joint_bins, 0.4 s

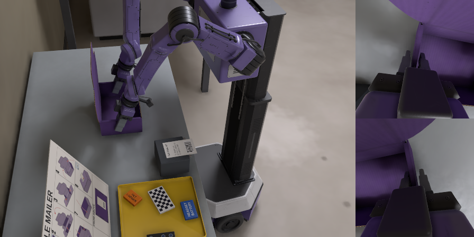R joints 119 17 36 112 -93 -51 121, 499 -117 41, 38 -7 -92, -14 -99 1, 25. L joints 130 1 18 108 -86 -18 92, 532 128 46, 38 -3 -92, -14 -99 -2, 25. Torso joints 767. Base. Camera 665 1267 1147, -23 -69 -68, -95 30 2

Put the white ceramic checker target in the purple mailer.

146 169 151 122 218 87 30 90 134 187 160 120 208 45 30 112 128 128 128 128
